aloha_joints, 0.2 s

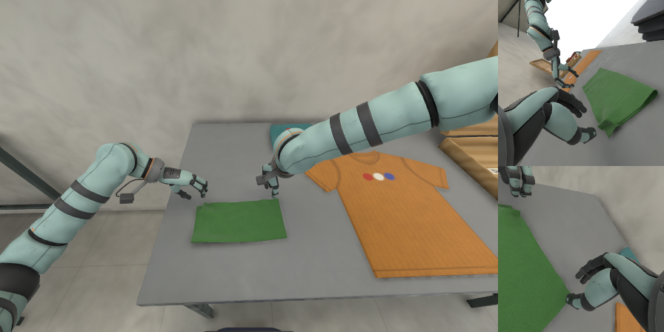R joints 123 44 -120 108 90 -47 90, 506 -63 65, -22 -6 -97, 93 29 -23, 30, tips 13 18 104, 17 61 105, 3 60 105. L joints 40 47 -18 102 120 -88 -22, 490 155 62, 2 -26 -97, -10 96 -26, 29, tips 13 -18 104, 18 -60 105, 4 -61 106. Torso joints 187. Base. Head 0 35. Camera 185 1 505, 69 0 -73, 0 -100 0
[0.704, 0.822, -0.318, 1.774, 2.102, -1.543, -0.391, 0.36, 0.013, -0.018, 0.104, 0.018, -0.060, 0.105, 0.004, -0.061, 0.106, 2.138, 0.776, -2.089, 1.876, 1.579, -0.815, 1.566, 0.37, 0.013, 0.018, 0.104, 0.017, 0.061, 0.105, 0.003, 0.060, 0.105, 0.187, 0.000, 0.000, 0.000, 0.001, 0.612]

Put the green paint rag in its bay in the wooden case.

[0.735, 0.823, -0.345, 1.790, 2.078, -1.543, -0.346, 0.36, 0.013, -0.019, 0.104, 0.018, -0.061, 0.105, 0.004, -0.061, 0.106, 2.128, 0.808, -2.063, 1.925, 1.527, -0.774, 1.470, 0.37, 0.013, 0.018, 0.104, 0.017, 0.061, 0.105, 0.003, 0.061, 0.105, 0.187, 0.000, 0.000, 0.001, 0.003, 0.612]
